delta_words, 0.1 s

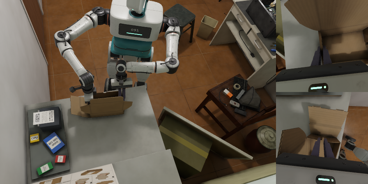R -152 1238 591, 1 100 -7, -17 7 98, 15. L 47 1263 630, 8 88 -47, -99 1 -17, 9. Base. Camera 2144, 11 87 49, 99 -12 0

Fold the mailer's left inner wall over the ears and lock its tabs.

R left 2 down 8 away 1 tipaway 1 open 1 L right 1 down 18 near 1 tipaway 1 close 2 B500500500
